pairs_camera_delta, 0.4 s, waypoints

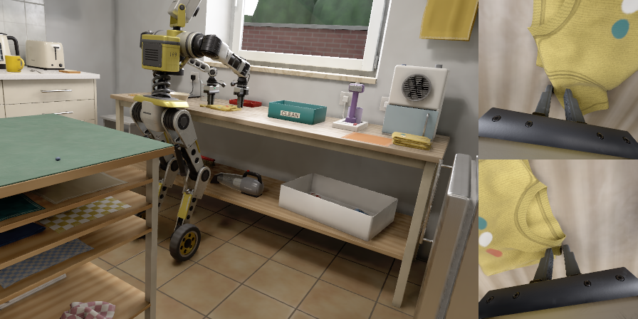R 6 -347 2334, -8 96 28, 53 -19 83, 20. L -190 -369 2386, -8 96 28, -53 19 -82, 24. Base. Camera 1121, 8 -96 -28

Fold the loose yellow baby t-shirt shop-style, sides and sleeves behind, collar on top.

R: position x=-3 y=+2 z=-4 rotation rx=+0.2 ry=+0.1 rz=+0.0 grip=-11 | L: position x=+0 y=+1 z=+1 rotation rx=+0.2 ry=+0.0 rz=-0.2 grip=-14 | base forward=+0 left=+0 turn_left=+0.0
